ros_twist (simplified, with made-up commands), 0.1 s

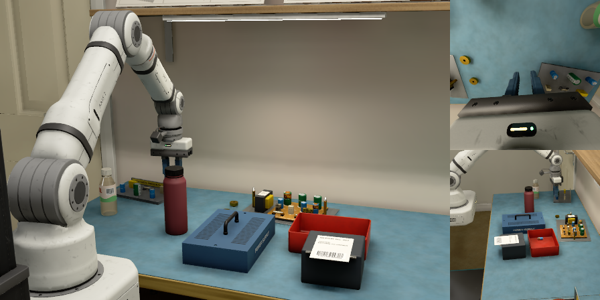R 681 79 82, 1 0 -100, -10 100 0, 24. Base. Camera -681 -627 546, 90 36 -24, 37 -93 -2

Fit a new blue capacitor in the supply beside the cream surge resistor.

twist: {linear: {x: 0.059, y: 0.225, z: 0.003}, angular: {x: -0.07, y: -0.01, z: -0.69}}
gripper: {position: 0.023}
cmd_vel: {linear: {x: 0.000, y: 0.000}, angular: {z: 0.00}}
